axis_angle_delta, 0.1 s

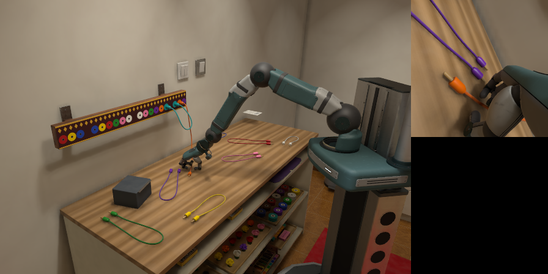R 586 -368 802, -6 -20 -98, 94 -34 1, 16, tips 17 25 106, 17 69 108, 7 43 74. Base. Camera 710 968 1506, -13 -92 -37, -99 15 0

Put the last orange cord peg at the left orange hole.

position: 0.5 2.0 -0.4; rotation: 0.00 0.00 1.00 1.5; gripper: 1.6; thumb: 0.0 0.0 0.0; index: 0.0 0.0 0.0; middle: 0.0 0.1 -0.1
base: 0.0 0.0 0.0
